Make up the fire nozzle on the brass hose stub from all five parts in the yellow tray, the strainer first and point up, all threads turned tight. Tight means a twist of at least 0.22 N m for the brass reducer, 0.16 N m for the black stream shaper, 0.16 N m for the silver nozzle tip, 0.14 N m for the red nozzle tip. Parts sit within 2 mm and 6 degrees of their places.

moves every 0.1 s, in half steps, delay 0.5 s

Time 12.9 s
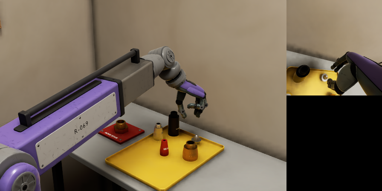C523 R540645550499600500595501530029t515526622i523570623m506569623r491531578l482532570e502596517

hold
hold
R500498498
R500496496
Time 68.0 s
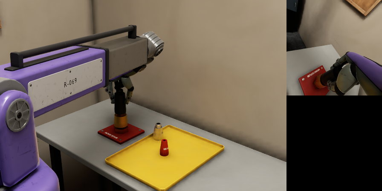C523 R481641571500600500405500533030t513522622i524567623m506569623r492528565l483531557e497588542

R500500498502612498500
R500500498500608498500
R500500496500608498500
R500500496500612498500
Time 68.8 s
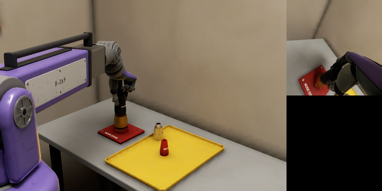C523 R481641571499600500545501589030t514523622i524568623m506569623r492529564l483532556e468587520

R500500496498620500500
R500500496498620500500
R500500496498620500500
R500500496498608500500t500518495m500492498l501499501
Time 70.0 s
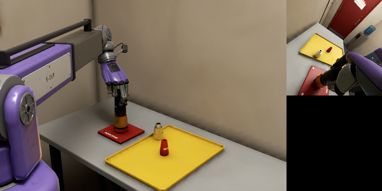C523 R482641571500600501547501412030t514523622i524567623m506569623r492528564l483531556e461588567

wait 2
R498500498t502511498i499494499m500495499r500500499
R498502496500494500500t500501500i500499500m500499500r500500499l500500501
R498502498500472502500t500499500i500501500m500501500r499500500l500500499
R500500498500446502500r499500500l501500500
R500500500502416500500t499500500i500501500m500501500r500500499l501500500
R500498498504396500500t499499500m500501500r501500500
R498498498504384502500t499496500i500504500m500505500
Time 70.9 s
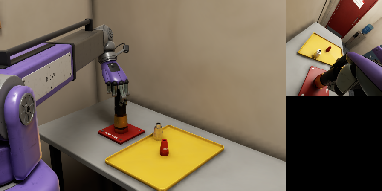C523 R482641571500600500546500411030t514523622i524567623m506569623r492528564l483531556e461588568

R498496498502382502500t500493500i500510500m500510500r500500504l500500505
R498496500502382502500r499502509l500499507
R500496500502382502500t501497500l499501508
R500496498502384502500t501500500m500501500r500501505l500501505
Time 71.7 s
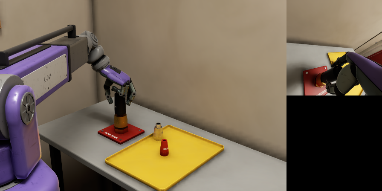C523 R482641571496600499600504505048t514515622i524578623m506579623r492529568l483530559e452587542

R500496498500384502500
R498496498500384502500
R498496498500382502500
R498496498500382502500
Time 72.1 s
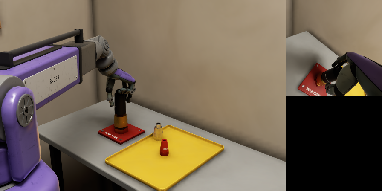C523 R481641571496600494565507576050t515515622i524580623m506580623r492530574l482531565e462586526

R500496498500382502500
R500496496500382502500
R501496494500382502500
R501496494500384502500
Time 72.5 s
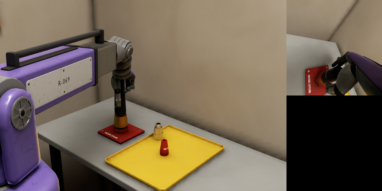C523 R481641571502600491491509599050t515515622i524580623m506580623r492531578l482532570e477586524

R503496494498384502500
R502496496498384502500
R502496496498386500500
R502496496498402500500
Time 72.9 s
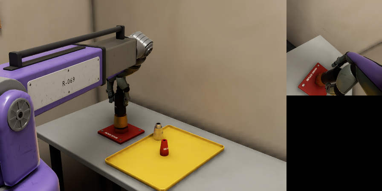C523 R481641571508600495421509561050t515515622i524580623m506580623r492531578l482532570e490586536

R502496496498422500500
R500496498498454500500
hold
R500496498500496500500
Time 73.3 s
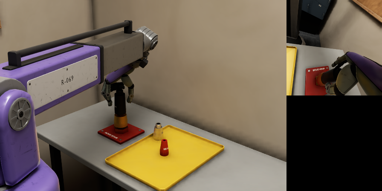C523 R481641570509600502402509485050t515515622i524580623m506580623r492531578l482532570e494586553

hold
R498498498500500500500
R498498498
Rt500501500i500501500m500497500
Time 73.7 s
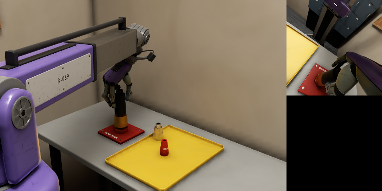C523 R481641570506600506424509436050t515515622i524580623m506580623r492531578l482532570e488586564

Rt500504500i500498500m500494500
hold
Rt500504500m500494500
Ri500498500m500494500
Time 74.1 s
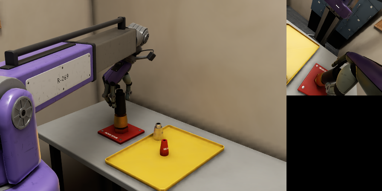C523 R481641570506600506425509434050t515515622i524580623m506580623r492531578l482532570e488586564

Ri500495500m500494500
Rt500502500i500493500m500494500
Rt500505500i500492500m500494500
Rt500500499i500492500m500499500
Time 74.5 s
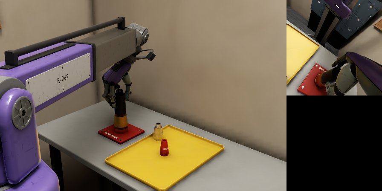C523 R481641570506600506425509435044t515518622i524579623m506575623r492531578l482532570e488586564

Ri500492500
Ri500492500m500500499
Rt500504499i500496499m500496498
Rt501512499i499494499m500492498r500500497l500500499
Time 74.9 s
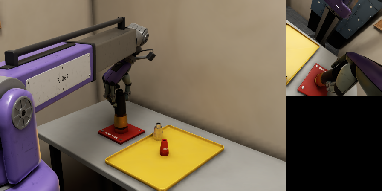C523 R481641570506600506425509435037t515519622i524574623m506569623r492531578l482532570e488586564

Rt501518496i498492498m500490497r500499496l501499496
R502498498500504500500i498491498r500499496l502499496
R500498498500528500500t501514497i499492498m500492497r500499496l502500496
R500498500500558500500t501513497r500499496l502500496
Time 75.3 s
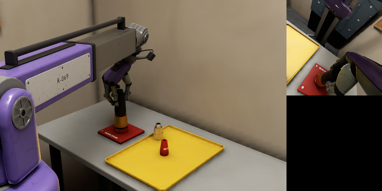C523 R481641570506600506425509435034t515519622i524567623m506569624r492531578l482532570e488586564

R498498500500588500500t502515497i499491498m500491497r500499496l501499496
R500498500500608500500t502517496i498490498m499490497r500499496l501499496
R500498500502618500500t502519495i498489498m499488496r500499496l500499496
R500498500502622500500r500499496
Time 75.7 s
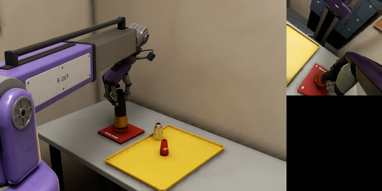C523 R481641570506600506423509436031t515521622i524566623m506567623r492530575l483531566e488586564

R500498500502622500500t503518495r500499496l500500498
R502498500502622500500r500499496l500501499
R502498498502622500500
R502498498502620500500
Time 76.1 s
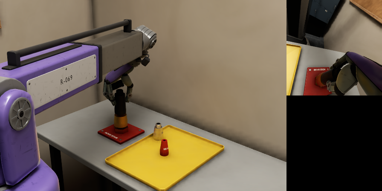C523 R481641570509600500401509493030t515521622i524566623m506568623r492529570l484530561e493586555

R502498496502622500500
R502500496500622498500i498489497r500501498l500500499
R503500494500622498500
R503498494500620498500
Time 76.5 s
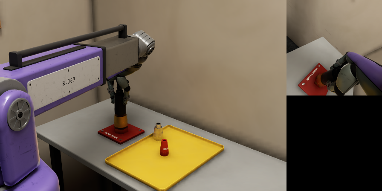C523 R481641571506600493429509570030t515521622i524566623m506568623r492528566l483530558e491586537

R501498494500620498500r499501498
R501498494498620498500
R501498494498620498500
R501498494498622498500
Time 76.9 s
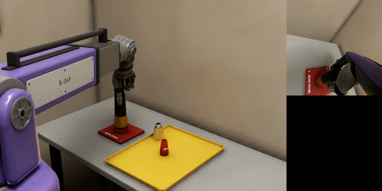C523 R481641572498600491505509599030t514522622i524566623m506568624r492528565l483531557e478586525

R501498492498622498500
R499498492498622500500
R499498494498622500500
R499498494498622502500
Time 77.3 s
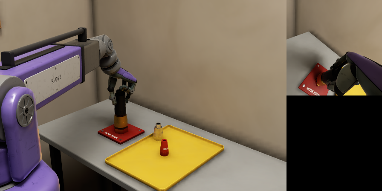C523 R482641572492600495577510563030t515522622i524567623m506569624r492529564l483531556e462586527

R497498494498620502500
R497498494498618502500
R496498496496602502500
R496498496498580502500
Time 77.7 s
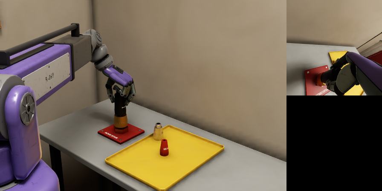C523 R482641571491600502599509495030t516522622i524567623m506568624r492529564l483531556e455586543

R496498498498546502500
R498498498500520502500
hold
Rt500517495
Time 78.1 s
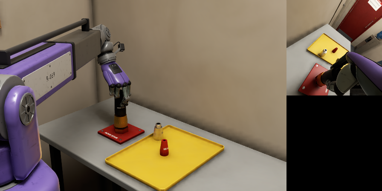C523 R482641570495600509555510417030t516522622i524567623m506568623r492529564l483531556e460586560

hold
R498498498500498500500t500509498i499494499m500494498
Rt501500500i500501500m500501500r500500499
R498498500500482500500r499500500
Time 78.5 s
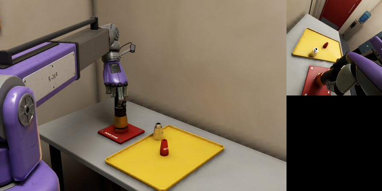C523 R482641570498600509529509405030t517522622i524567623m506568623r492529564l483531556e466586566

R500498500500458500500t500499500i500501500m500501500r499500500
R500498500500428500500r500500499
R502498500502402500500t499498500i500500499m500501500r500500499
R500498500502386500500t499495500i500504500m500505500r500500501l500500501
R500498502502378498500t499493500i499511499m500511499r500501507l500501505
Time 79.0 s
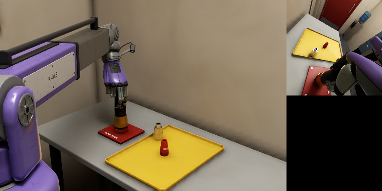C523 R482641570497600509530509405033t517521622i524568623m506569624r492529564l483531556e466586566

R500498502502378498500t499494500i499513499r500501506l500499508
R498496500502378498500t499497500i499507500m500506499l500501507
R498496498502380498500t499500500r500501503
R498498498502380498500t499502500i500498501r500501503l500501503
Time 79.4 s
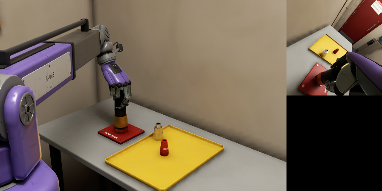C523 R482641571492600506575510434036t517519622i524570623m506571624r492529564l483531556e459586560

R498500500502380498500m500499500l500501503
R496498500504380500500r499501503
R498498498504380500500r499501503l500501502
R500496496504378500500l500501502
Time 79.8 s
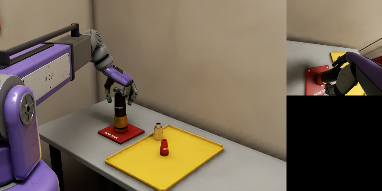C523 R482641571490600498599510512053t516513622i523582623m506581623r492530571l482531563e455586542

R500498496502378500500r500500502l500501502
R498496498502380502500
R498498496502380502500r500500501
R498498496502380502500r500500501l501500503
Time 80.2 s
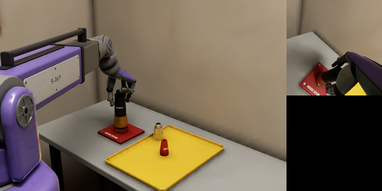C523 R481641571495600492557510582050t515515622i523580623m506580623r491531574l482532566e462586528

R501498494500380502500
R498498496500378504500
R501498494500378502500l500500501
R503498494500378502500
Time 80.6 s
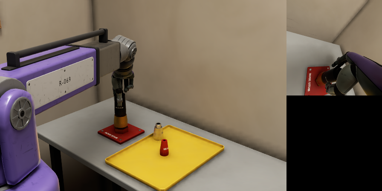C523 R481641571503600491477509597049t515515622i523580623m506580623r491531577l482533568e478586525

R503496494498378502500
R502498496498380500500
R502498496498388500500
R502496496498408500500
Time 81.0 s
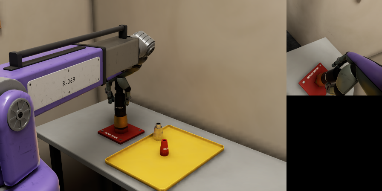C523 R481641571508600496418509557049t515515622i523580623m506580623r491532579l482533570e491586537

R500496496496436500500
R500496496496468500500
R500498498498490500500
hold
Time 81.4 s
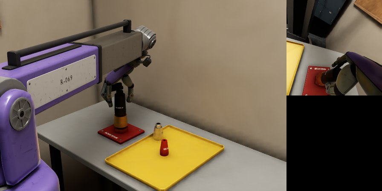C523 R481641570508600505406510467049t515515622i523580623m506580623r491532579l482532570e493586555

hold
Rt500501500i500503499m500499500
Rt500504500i500500499m500495500
Ri500498500
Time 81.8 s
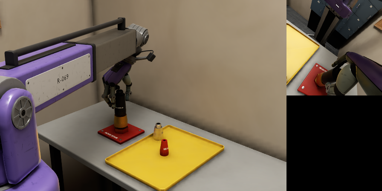C523 R481641570506600506425509434049t515515622i523580623m506580623r491532579l482532570e488586564

Ri500494500m500496500
Rt500502500i500494500m500496500
Ri500495500m500496500
Ri500496500m500496500
Rt500503500i500496500m500496500
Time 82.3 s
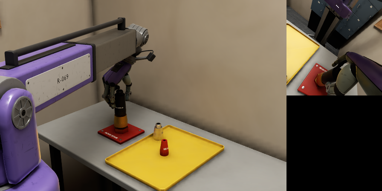C523 R481641570506600506425509434047t515517622i523581623m506577623r491532579l482532570e488587564

Rt500504500i500496500m501496500
Rt500501500i500496500m501496500
Rt500499500i500496500m500501500
Ri500496500m500501500
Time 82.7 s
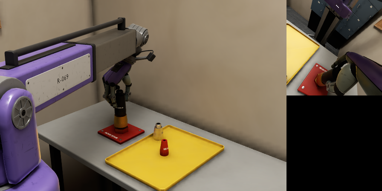C523 R481641570506600506425509434039t515519622i523574623m506572623r491532579l482532570e488587564

Ri500496500
Rt500503500i501500500m500499500
Rt500509499i500498500m500496499r500499498l501500499
Rt500510498i499497499m500495499r500499496l501499496
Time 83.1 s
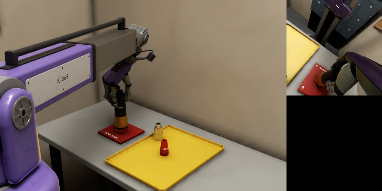C523 R481641570506600506425509434034t515520622i523569623m507569623r491532579l482532570e488587564

R498498498500504500500i499496499
R498498498500528500500t501510498i499495499m500495499r500499496l502499496
R498498498500558500500t501512497i499494499m499494498r500499496l502500496
R498498500502588500500t501513497r500499496l501500496
R498498500502608500500t501514497i499494499m499493498r500499496l501499496
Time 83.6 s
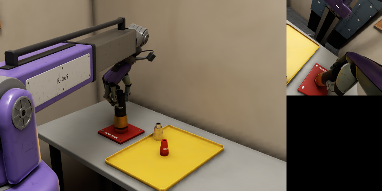C523 R481641570506600506425509435033t515521622i524568623m506570623r491531578l482532569e488587564

R498498500502618500500t502516496i499493498m500492497r500499496l500499496
R498498500502620502500t502518495i499492498m500491497r500499496l500500496
R500498500502622502500r500499496l500500497
R500496500502622500500r500499496
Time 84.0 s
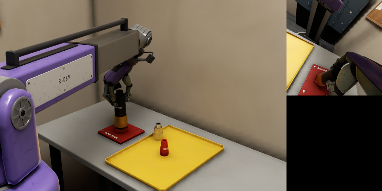C523 R481641570508600504410509456031t515521622i524567623m506569623r491530574l484531564e490587561

R500496500500620500500r500500496l500500499
R500498498502620500500
R502498498502620498500
R502498496500620498500r500500497
